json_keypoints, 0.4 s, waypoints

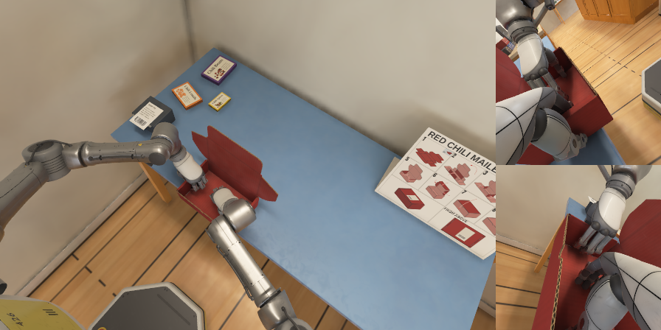R 594 -3 820, 0 -3 -100, 38 92 -3, 73, tips 11 6 134, 25 95 136, 6 94 136, -11 97 131. L 600 154 826, 0 11 -99, 1 99 11, 4, tips 18 -47 131, 24 -67 133, 6 -68 133, -11 -68 130. Base. Camera 367 -247 1828, 38 25 -89, 60 -80 3
{"right": {"points": [593.8, 0.5, 940.0, 576.2, -46.0, 821.4, 611.6, 39.5, 818.7], "thumb": [11.2, 5.8, 134.2], "index": [24.5, 94.9, 136.0], "middle": [6.3, 94.3, 135.6], "ring": [-11.2, 96.8, 130.9]}, "left": {"points": [600.1, 140.0, 944.8, 600.5, 165.6, 826.9, 600.3, 141.8, 824.2], "thumb": [18.2, -47.0, 131.5], "index": [24.3, -66.7, 133.4], "middle": [6.0, -67.6, 132.7], "ring": [-11.4, -68.2, 129.9]}, "base": [0.0, 0.0, 0.000]}

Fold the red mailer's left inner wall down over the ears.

{"right": {"points": [594.3, 2.6, 926.7, 572.5, -50.7, 810.5, 609.9, 40.3, 803.5], "thumb": [11.0, 5.9, 134.2], "index": [25.6, 98.7, 135.8], "middle": [7.3, 102.8, 137.6], "ring": [-11.1, 96.9, 130.9]}, "left": {"points": [601.0, 146.6, 946.2, 601.1, 160.3, 826.5, 600.9, 140.3, 825.9], "thumb": [20.2, -81.0, 112.0], "index": [22.6, -50.7, 127.1], "middle": [6.0, -61.7, 130.7], "ring": [-11.4, -64.5, 129.6]}, "base": [0.0, -0.1, 0.000]}
